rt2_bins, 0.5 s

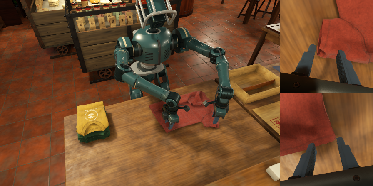R 564 -105 866, -4 0 -100, 100 -1 -4, 38. L 619 166 867, 0 0 -100, -86 51 0, 38. Base. Camera 1102 -439 1691, -70 22 -68, 31 95 -2

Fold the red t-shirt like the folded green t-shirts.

0 130 128 126 128 128 128 166 130 128 126 127 128 129 166 128 128 128
